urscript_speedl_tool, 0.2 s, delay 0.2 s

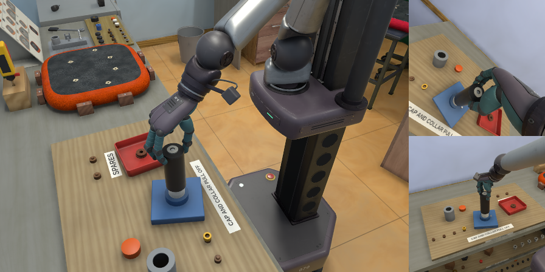R -71 509 537, 0 100 -1, -86 -1 -51, 40, tips 14 18 124, 24 73 125, 6 74 125, -10 43 56, -22 42 51. Camera 1478, 0 65 76, 100 0 0

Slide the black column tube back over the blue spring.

speedl(in_tool([-0.002, -0.006, 0.044, 0.00, 0.00, 0.00]), a=5)
rq_move(189)
set_thumb([0.000, 0.000, 0.000])
set_index([0.000, 0.000, 0.000])
set_middle([0.000, 0.000, 0.000])
set_ring([0.000, 0.000, 0.000])
set_little([0.000, 0.000, 0.000])
